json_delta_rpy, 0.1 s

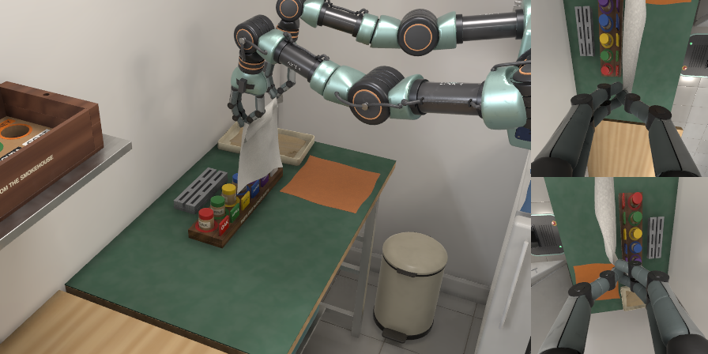R 714 -88 387, 11 11 -99, 99 -1 11, 0, tips 0 -3 146, 12 2 146, -12 5 147. L 714 91 388, 15 -10 -98, -99 1 -15, 0, tips 0 5 146, 12 -3 148, -12 -2 147. Base. Camera 83 1325 1106, 36 -76 -54, -90 -43 2

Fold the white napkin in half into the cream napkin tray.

{"right": {"position": {"x": 0.8, "y": 0.1, "z": -0.1}}, "left": {"position": {"x": 0.6, "y": -0.1, "z": -0.1}}, "base": {"forward": 0.4, "left": 0.0, "turn_left": 0.0}}
